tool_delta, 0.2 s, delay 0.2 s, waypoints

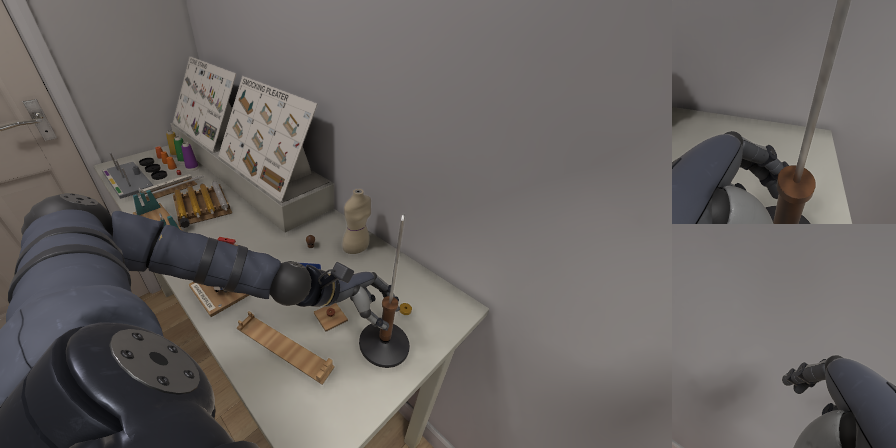R 482 307 154, 0 100 0, 71 0 71, 96, tips 15 -12 123, 24 105 124, 6 106 125, -10 40 66, -21 39 59. L 102 539 416, 63 72 -29, -45 4 -89, 30, tips 16 -24 124, 24 -69 125, 6 -70 125, -10 -41 59, -22 -41 54. Base. Head 45 37. Camera 1437, 0 60 80, 100 0 0

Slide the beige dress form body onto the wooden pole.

R499500500t500500500i500500500m499500500r500500500l500500500 L500500488500500500516t500508500i500492500m500492500r500501506l501501505 B500500500
